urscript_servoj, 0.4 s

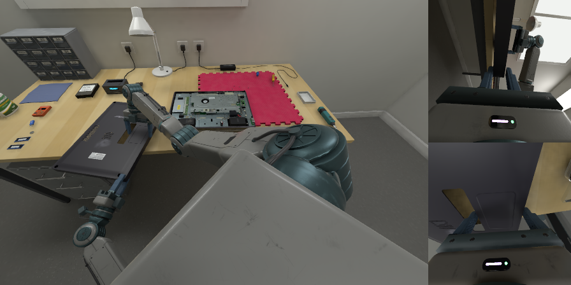R joints 53 3 48 23 -110 61, 737 -199 795, -16 34 -93, -84 -54 -5, 103. L joints 2 -11 93 77 -60 6, 573 -14 779, 51 -86 0, 0 0 100, 28. Torso joints 670. Camera 106 -58 1374, 41 -47 -78, -76 -66 0
servoj([0.9284, 0.0447, 0.8412, 0.3938, -1.9284, 1.0603]) # right
rq_move(17) # right
servoj([0.0344, -0.1834, 1.6316, 1.3353, -1.0524, 0.1049]) # left
rq_move(191) # left
set_torso([0.670])

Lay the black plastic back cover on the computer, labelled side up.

servoj([0.9188, 0.1152, 1.0262, 0.4929, -1.9912, 1.3515]) # right
rq_move(40) # right
servoj([0.2279, -0.1482, 1.5502, 1.3312, -1.1213, 0.2150]) # left
rq_move(201) # left
